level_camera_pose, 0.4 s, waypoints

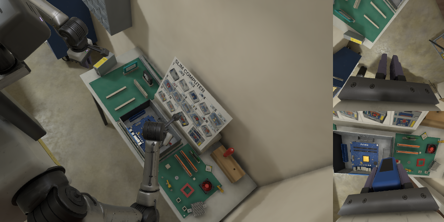R 68 984 352, 30 93 21, 78 -11 -61, 42. L -277 792 600, 0 100 0, -38 0 -93, 12. Base. Camera 1254, 7 90 44, 100 -8 0
R517746338530593521578489439042 L431698400500600500462500407012 B500500500

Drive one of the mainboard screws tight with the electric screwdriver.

R499759342507599515593499463032
